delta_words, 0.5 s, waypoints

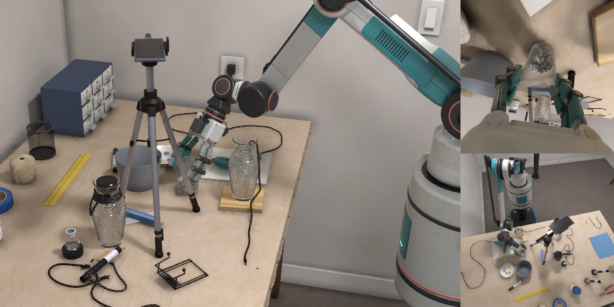R -101 939 1684, -45 82 -35, 62 0 -79, 70. Camera 1017, 1 47 88, 100 -3 0

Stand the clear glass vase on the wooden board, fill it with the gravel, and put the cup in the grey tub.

R up 48 tipaway 0 close 10
